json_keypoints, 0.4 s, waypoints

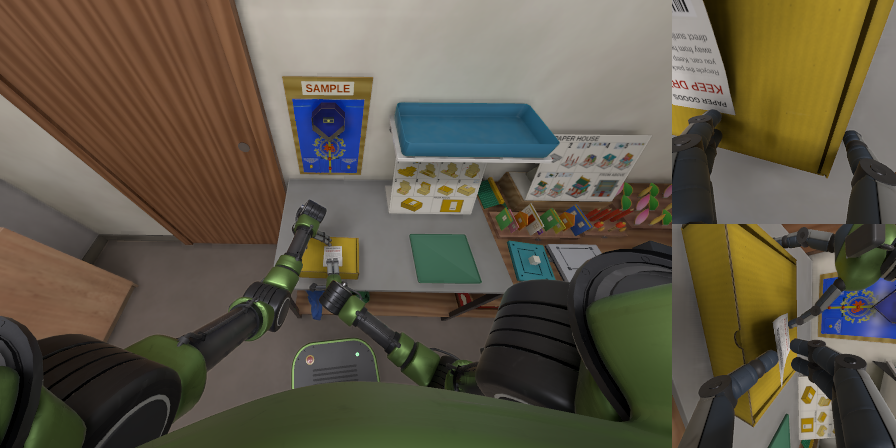R 433 -28 904, 88 -3 -47, 47 -1 88, 12, tips 0 -15 144, 12 15 146, -12 15 147. L 565 48 853, -1 -21 -98, 10 97 -21, 126, tips 0 75 145, 12 -75 146, -12 -76 146. Base. Head -6 57. Camera 99 -8 1725, 54 -5 -84, -10 -99 0
{"right": {"points": [327.0, -25.2, 960.4, 425.5, -28.1, 890.0, 440.6, -28.4, 918.7], "thumb": [0.0, -14.7, 144.5], "index": [11.5, 14.9, 146.4], "middle": [-11.5, 14.8, 146.5]}, "left": {"points": [566.5, 73.4, 970.8, 572.0, 119.4, 838.2, 557.7, -22.8, 868.8], "thumb": [0.0, 75.1, 145.3], "index": [11.5, -74.9, 146.0], "middle": [-11.5, -76.0, 145.9]}, "base": [0.0, 0.0, 0.000], "head": [-0.100, 1.000]}

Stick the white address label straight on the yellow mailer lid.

{"right": {"points": [328.9, -23.9, 959.1, 426.8, -26.8, 887.7, 443.0, -27.1, 918.2], "thumb": [0.0, -16.7, 145.5], "index": [11.5, 15.0, 146.3], "middle": [-11.5, 14.4, 146.5]}, "left": {"points": [566.1, 71.5, 965.4, 570.3, 118.3, 835.3, 558.6, -16.9, 859.2], "thumb": [0.0, 74.7, 145.3], "index": [11.5, -63.1, 149.9], "middle": [-11.5, -60.2, 150.9]}, "base": [0.1, -0.1, 0.000], "head": [-0.098, 1.000]}
